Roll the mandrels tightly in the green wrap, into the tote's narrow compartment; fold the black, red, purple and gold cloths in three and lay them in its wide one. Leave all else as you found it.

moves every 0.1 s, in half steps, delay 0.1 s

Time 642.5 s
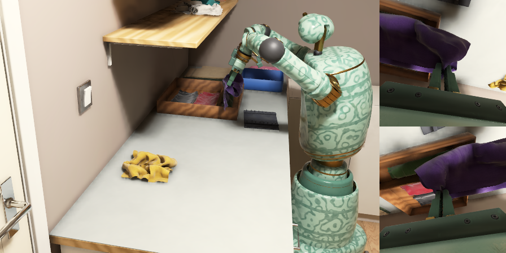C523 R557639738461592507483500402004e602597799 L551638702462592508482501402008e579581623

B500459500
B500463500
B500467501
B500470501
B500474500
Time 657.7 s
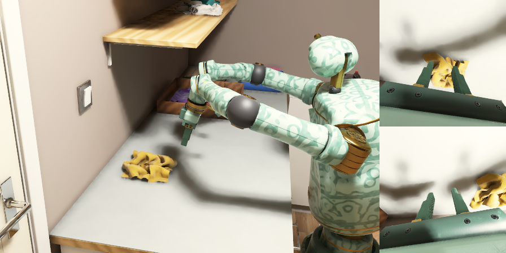C523 R509658627476597504494503400038e577618670 L502657581477597504480500402040e541600510

B500541499
B500535499
B500530500
B500525500
B500519500
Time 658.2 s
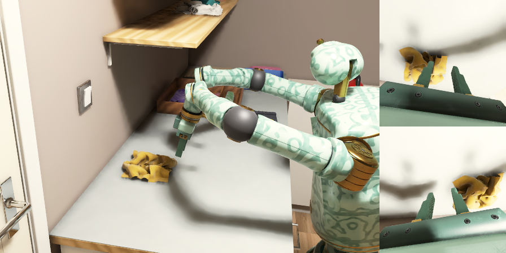C523 R505658607476597505493503400038e573618650 L498657560477597505480500402040e537600490

B500512500
B500506500
hold
hold
hold
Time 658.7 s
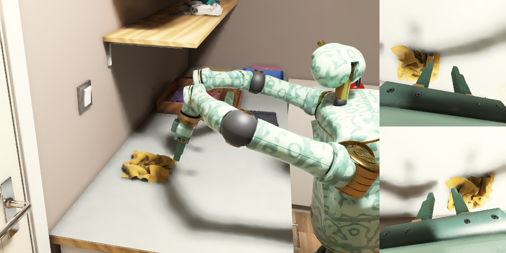C523 R504658602476597505493503400038e572618644 L497657555477597504480500402040e536600484

hold
R495510495500490498500 L498506498500498500500
R487522490499480494500 L492514499500496498500
R482532485499474492500 L488520498501496496500
R481538483500472490500 L488522498499496496497
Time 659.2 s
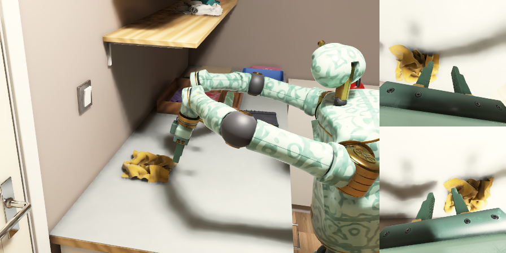C523 R502660601478597503500503400038e570620643 L496658555477597504482500402040e535601484

R478542484500472490500 L488524496499494496497
R478544484499472492500 L488526498499494496500
R480546485499476492500 L488524498501494496500
R482546487499482492500 L490524498501494496500
R483544491501488494500 L492520501501494496500
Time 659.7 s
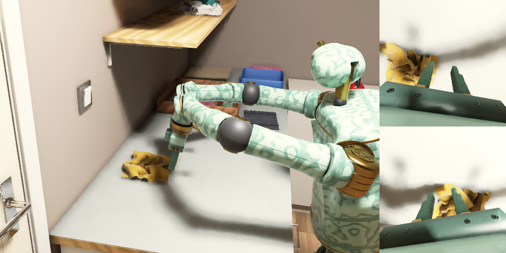C523 R496673596488599497527500404038e565627635 L492666554482598502487500401037e534606487

R485546493501492496500 L495520503499494496500
R488542496501496496500 L496516501499496496500
R490536496502496498500 L496512499501496496500
R496520497 L498506500500498498500
R500506498500500500500
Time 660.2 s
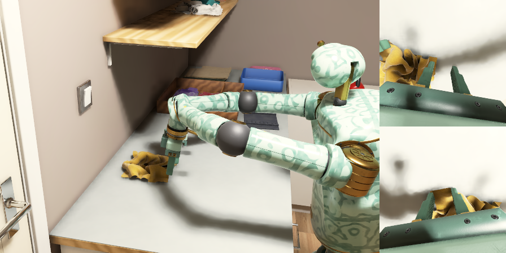C523 R492684595492600497533500406038e562633628 L491670554486599502492500400037e534610490

L502498500
hold
R500498500
hold
R503498496500502500500
R504498490502506500500
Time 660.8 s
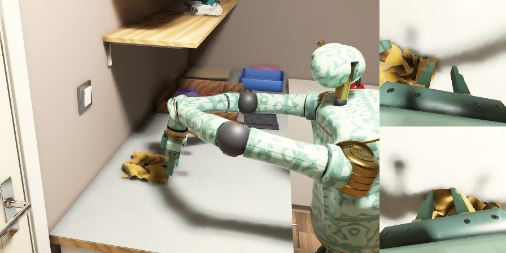C523 R492684595492600497533500406038e562634627 L491671554486599501491500400037e534610490

R504498490502506500500
R501498494500504500500
hold
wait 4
R502500500
R502504500
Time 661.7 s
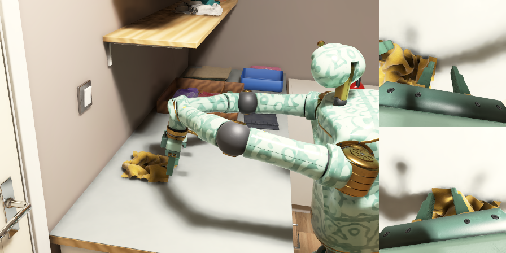C523 R492684593492600498529500404038e561634626 L491671554486599501491500400037e534610490

R502506500
R500506500
R500504500
R500506498
hold
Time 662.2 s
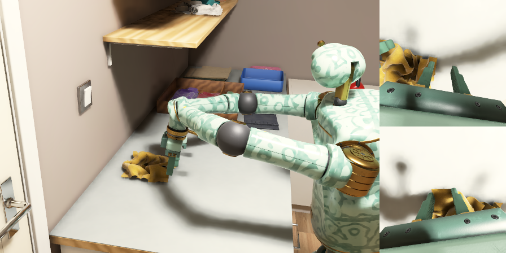C523 R492685594492600498529500404038e561634626 L491670554486599501491500400037e534610490

R500506500500500500496
hold
hold
hold
R500506500500500500495
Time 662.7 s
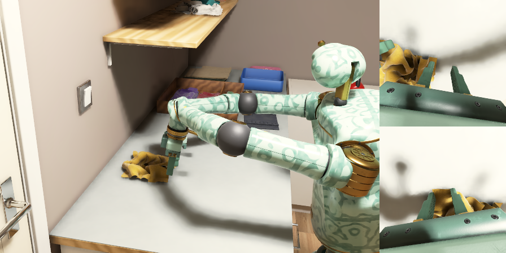C523 R492685593492600497529500404034e561634626 L491670554486599501491500400037e534610490

hold
R500504500502500500495
hold
R500506500500500500495
hold
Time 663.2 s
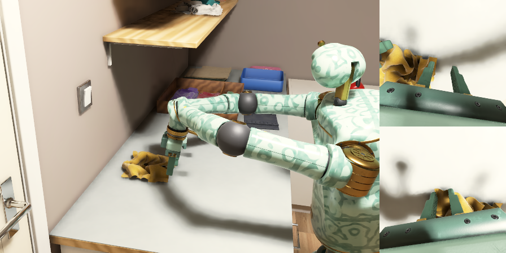C523 R492685593492600498530500405021e561634626 L491670554486599501491500400037e534610490

R502506500500502500496
hold
R500504500500500500495
hold
R502506500500500500496
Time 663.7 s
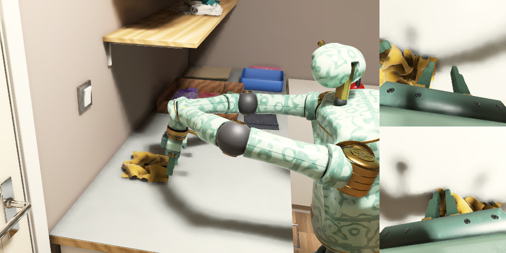C523 R492685593492600498529500404013e561634626 L491670554486599501491500400037e534610490

hold
R502506500500500500497
hold
R500506502500500500497
hold
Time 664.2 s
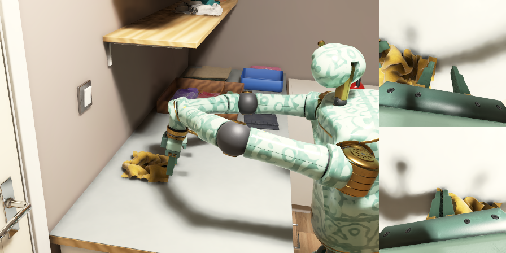C523 R492685593492600497530500404002e561634626 L491670554486599501491500400037e534610490

hold
R502506502502500500504
hold
hold
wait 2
R503498505500504500500 L497500504504500499500
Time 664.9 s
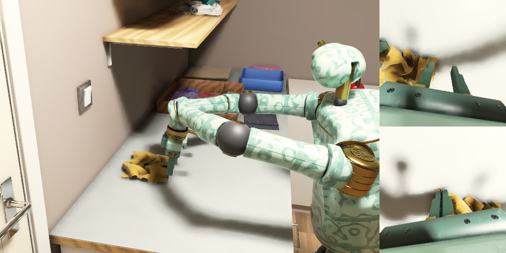C523 R492685593491600498530501405002e561634626 L491670554486599501491500400037e534610490

R504488511500506502500 L495502507509500497500
R506478515498510502500 L494504511511500496500
R509474518498512502500 L493504515513500494500
R510478524500514500500 L494508521513500492500
R511484532500518500500 L493510527513500492500
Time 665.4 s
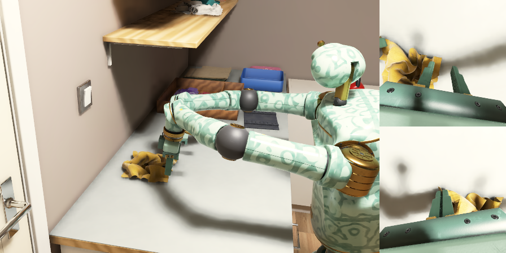C523 R494681597490599498522500402002e563633630 L489672557490599510492509401037e533613490

R512486538500522500500 L495512532511500492500
R516488541500524500500 L495510534511500492500
R514490537500522500500 L497510530511502494500
R511494530500516500500 L498508522509502495500
R506498515500510500500 L500504512
